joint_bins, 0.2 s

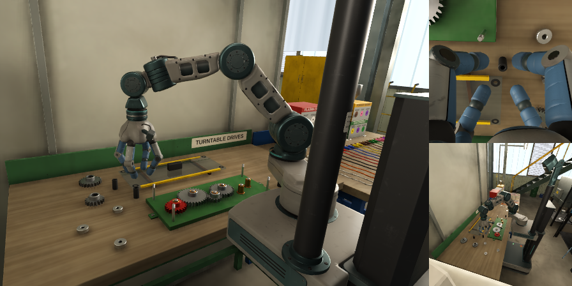R joints 29 -86 36 76 -1 68 11, 454 307 109, -1 -1 -100, 69 73 -1, 48, tips 0 -33 157, 33 0 157, 0 33 157, -33 0 157. Torso joints 586. Base. Camera -292 566 443, 77 -56 -30, -57 -82 6

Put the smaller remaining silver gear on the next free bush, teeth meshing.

103 151 152 88 128 143 132 76 128 128 128 128 128 128 128 128 128 128 128 128 128 128 128 128
